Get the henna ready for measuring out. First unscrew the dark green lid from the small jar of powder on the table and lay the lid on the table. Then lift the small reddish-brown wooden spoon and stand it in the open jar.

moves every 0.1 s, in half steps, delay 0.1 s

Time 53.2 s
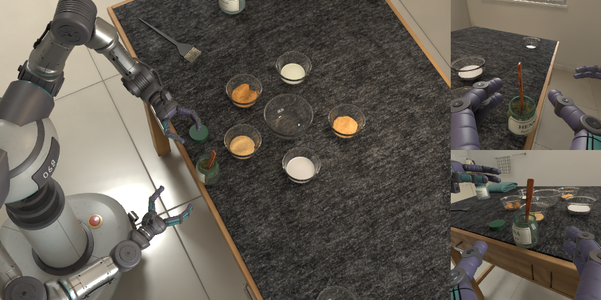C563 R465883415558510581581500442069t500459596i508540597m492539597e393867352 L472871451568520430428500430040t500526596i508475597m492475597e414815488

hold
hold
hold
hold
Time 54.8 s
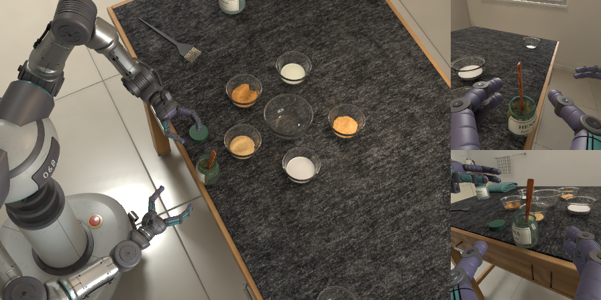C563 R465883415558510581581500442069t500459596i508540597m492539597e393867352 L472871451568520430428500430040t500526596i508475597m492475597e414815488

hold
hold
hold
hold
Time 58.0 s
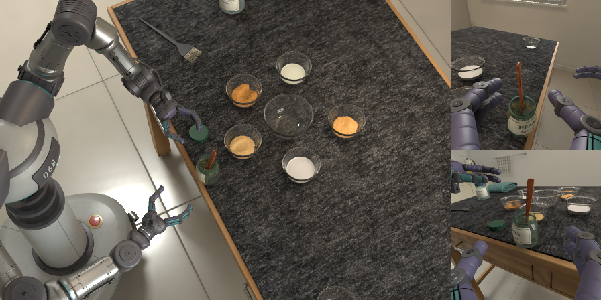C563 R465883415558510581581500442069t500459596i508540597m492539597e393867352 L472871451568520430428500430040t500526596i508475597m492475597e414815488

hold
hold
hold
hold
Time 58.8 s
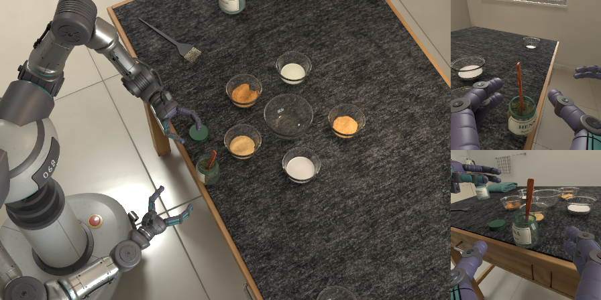C563 R465883415558510581581500442069t500459596i508540597m492539597e393867352 L472871451568520430428500430040t500526596i508475597m492475597e414815488

hold
hold
hold
hold
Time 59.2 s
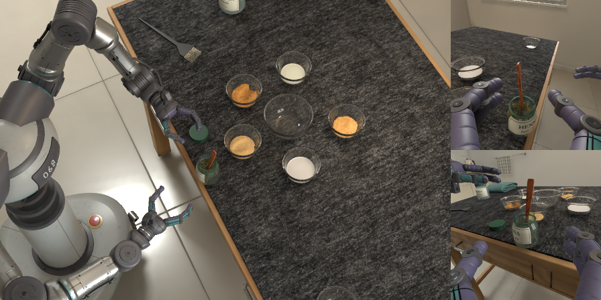C563 R465883415558510581581500442069t500459596i508540597m492539597e393867352 L472871451568520430428500430040t500526596i508475597m492475597e414815488

hold
hold
hold
hold
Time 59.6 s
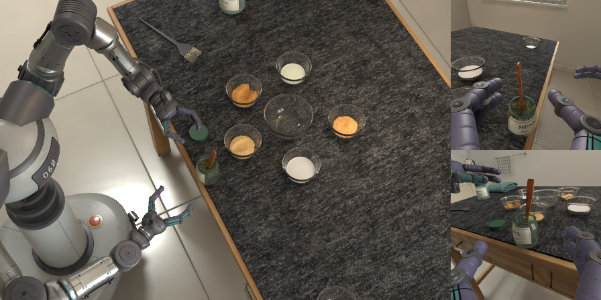C563 R465883415558510581581500442069t500459596i508540597m492539597e393867352 L472871451568520430428500430040t500526596i508475597m492475597e414815488

hold
hold
hold
hold
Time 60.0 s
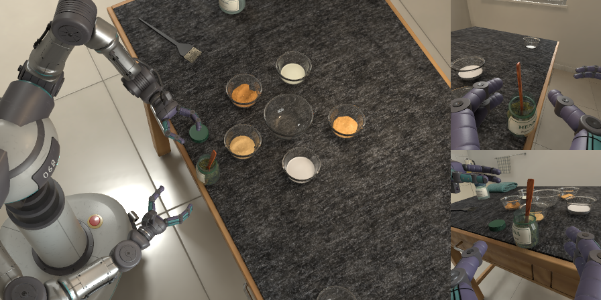C563 R465883415558510581581500442069t500459596i508540597m492539597e393867352 L472871451568520430428500430040t500526596i508475597m492475597e414815488

hold
hold
hold
hold
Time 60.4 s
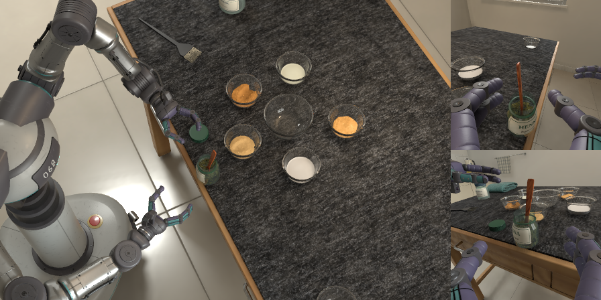C563 R465883415558510581581500442069t500459596i508540597m492539597e393867352 L472871451568520430428500430040t500526596i508475597m492475597e414815488

done
